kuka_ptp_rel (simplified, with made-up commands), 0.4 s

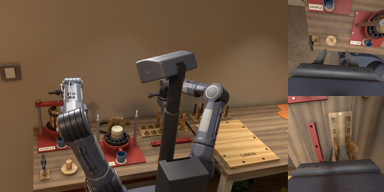R joints 15 33 33 79 -37 81 -66, 521 -219 106, 0 0 -100, 100 0 0, 24. L joints 6 -7 10 101 -19 88 5, 331 284 212, 0 0 -100, -1 -100 0, 62. Torso joints 429. Base. Camera -809 387 988, 83 -30 -46, -31 -95 7

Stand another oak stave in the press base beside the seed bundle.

R: PTP_REL {A1 -0.07, A2 0.05, A3 -0.02, A4 0.05, A5 -0.02, A6 -0.03, A7 0.10}
R: GRIP(0.0)
